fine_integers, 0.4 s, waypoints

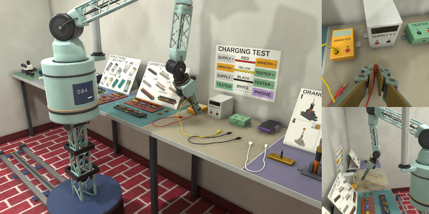R 520 529 72, 8 51 -86, 96 -27 -7, 10. Base. Camera 1479 -757 670, -66 67 -34, 71 70 -1
52002,52864,7154,-21788,-16125,-5347,974,0,0,0

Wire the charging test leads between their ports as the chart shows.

54368,58299,5853,-19374,-19205,-5094,0,-45,-9,0
